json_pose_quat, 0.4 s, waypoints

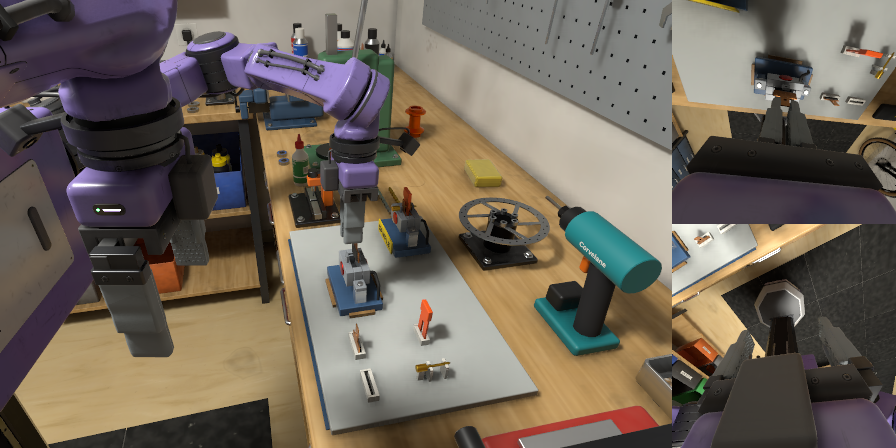R 346 -95 280, 0 0 -100, 0 -100 0, 94. L 496 207 130, -2 -9 -100, 21 -97 8, 12. Base. Camera 483 -368 527, -2 83 -55, 100 1 -1
{"right": {"position": [0.346, -0.095, 0.280], "rotation": [0.000, -1.000, 0.000, 0.000], "gripper": 0.094}, "left": {"position": [0.496, 0.207, 0.130], "rotation": [0.044, 0.993, 0.107, -0.015], "gripper": 0.012}, "base": [0.000, 0.000, 0.000]}

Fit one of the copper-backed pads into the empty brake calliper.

{"left": {"position": [0.498, 0.209, 0.124], "rotation": [0.044, 0.993, 0.111, -0.009], "gripper": 0.000}}
